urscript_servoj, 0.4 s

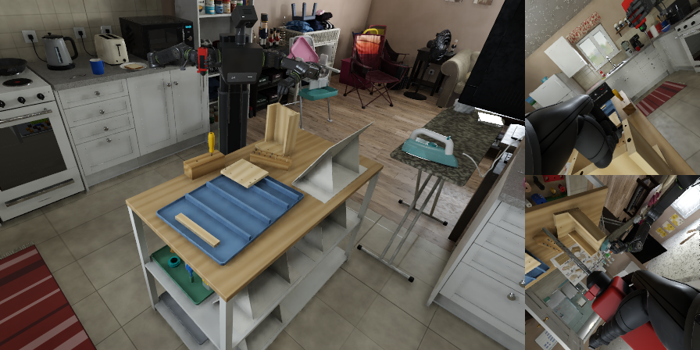R joints 137 96 -113 127 -67 27 76, 487 -288 1218, 100 5 -4, -5 99 -10, 31, tips 13 -3 105, 21 44 100, 4 38 100, -12 40 99, -24 48 90. L joints 82 46 -68 94 106 -53 -18, 568 89 1072, 8 -33 -94, -47 82 -33, 0, tips 18 -37 68, 15 -36 103, 5 -37 62, -8 -33 56, -18 -32 50. Torso joints 689. Base. Camera 2029 -510 1646, -77 29 -57, 30 95 7
servoj([2.3931, 1.6707, -1.9754, 2.2150, -1.1710, 0.4790, 1.3242]) # right
rq_move(155) # right
set_thumb([0.013, -0.003, 0.105]) # right
set_index([0.021, 0.044, 0.100]) # right
set_middle([0.004, 0.038, 0.100]) # right
set_ring([-0.012, 0.040, 0.099]) # right
set_little([-0.024, 0.048, 0.090]) # right
servoj([1.4250, 0.8086, -1.1836, 1.6389, 1.8421, -0.9301, -0.3119]) # left
rq_move(255) # left
set_thumb([0.018, -0.037, 0.068]) # left
set_index([0.015, -0.036, 0.103]) # left
set_middle([0.005, -0.037, 0.062]) # left
set_ring([-0.008, -0.033, 0.056]) # left
set_little([-0.018, -0.032, 0.050]) # left
set_torso([0.689])
set_base([0.000, 0.000, 0.0000])

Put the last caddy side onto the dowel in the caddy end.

servoj([2.3923, 1.6707, -1.9752, 2.2150, -1.1720, 0.4806, 1.3257]) # right
rq_move(203) # right
set_thumb([0.010, 0.023, 0.108]) # right
set_index([0.016, 0.032, 0.093]) # right
set_middle([0.005, 0.031, 0.095]) # right
set_ring([-0.009, 0.032, 0.093]) # right
set_little([-0.020, 0.042, 0.087]) # right
servoj([1.4381, 0.8057, -1.1793, 1.6350, 1.8465, -0.9432, -0.3051]) # left
set_thumb([0.018, -0.038, 0.068]) # left
set_index([0.014, -0.039, 0.104]) # left
set_ring([-0.008, -0.034, 0.056]) # left
set_base([0.000, 0.000, 0.0001])
